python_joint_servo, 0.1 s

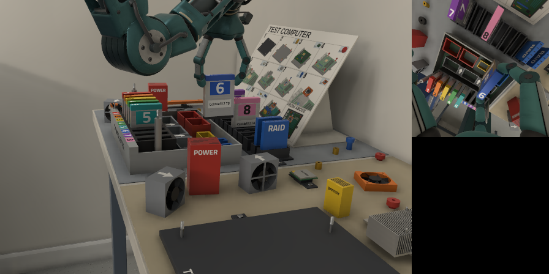R joints -30 18 107 45 -97 131, 393 296 170, -1 18 -98, 11 -98 -18, 123, tips 0 -116 131, 40 23 154, -41 24 154. Torso joints 741. Base. Camera 161 -608 331, 22 92 -32, 98 -22 3
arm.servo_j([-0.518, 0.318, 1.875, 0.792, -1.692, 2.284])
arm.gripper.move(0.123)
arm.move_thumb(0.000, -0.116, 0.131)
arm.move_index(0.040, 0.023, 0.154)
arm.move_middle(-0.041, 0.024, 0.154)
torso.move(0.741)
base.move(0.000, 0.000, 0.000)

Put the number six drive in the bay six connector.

arm.servo_j([-0.585, 0.188, 2.071, 0.764, -1.707, 2.373])
arm.gripper.move(0.108)
arm.move_thumb(0.000, -0.116, 0.132)
arm.move_index(0.021, 0.012, 0.150)
arm.move_middle(-0.023, 0.012, 0.150)
